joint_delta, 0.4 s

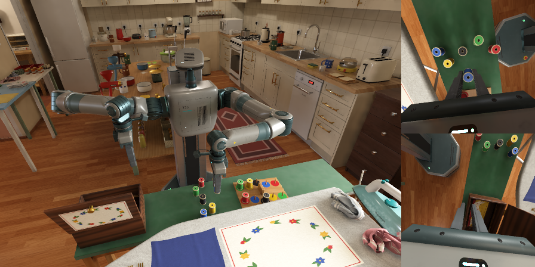R joints 142 63 -121 119 -63 94 -40, 455 -368 1036, 0 1 -100, 100 1 0, 20. L joints 94 14 -88 98 94 -93 -13, 565 -24 882, 0 0 -100, -99 13 0, 29. Torso joints 576. Base. Camera 1237 -273 1633, -81 22 -54, 28 96 -3

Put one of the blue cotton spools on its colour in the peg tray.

R500499500499501501500500 L518535507499520487467496 B500500500
